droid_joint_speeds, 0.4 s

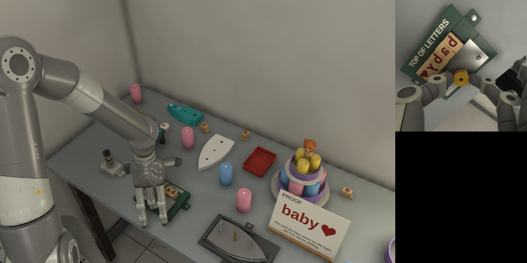R joints -65 26 -39 133 19 37 115, 388 183 56, -2 -3 -100, -51 -86 4, 23, tips 0 -24 176, 30 95 176, 0 22 178, -30 95 176. Torso joints 733. Base. Camera 141 -470 996, 39 60 -70, 80 -59 -5

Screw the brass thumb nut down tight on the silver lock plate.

[0.34, -0.17, 0.43, 0.05, -0.45, -0.16, -1.37, 0.75, 0.000, -0.019, 0.001, 0.000, 0.034, -0.018, 0.000, 0.022, 0.000, 0.000, 0.031, -0.017, 0.000, 0.000, 0.000, 0.000]
